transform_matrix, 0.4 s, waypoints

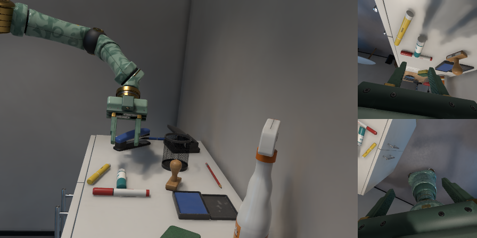R 412 -2 319, 0 0 -100, 0 -100 0, 110. L 599 309 106, 48 -50 -72, 71 70 -1, 50. Camera 1189 -320 394, -54 80 -24, 81 58 11
right matrix: 1.000 0.000 -0.001 0.412 0.000 -1.000 0.000 -0.002 -0.001 0.000 -1.000 0.319; gripper: 0.110
left matrix: -0.513 0.714 0.476 0.599 0.512 0.700 -0.498 0.309 -0.689 -0.011 -0.725 0.106; gripper: 0.050

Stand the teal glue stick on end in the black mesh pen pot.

left matrix: -0.525 0.713 0.464 0.604 0.526 0.701 -0.482 0.311 -0.669 -0.010 -0.743 0.074
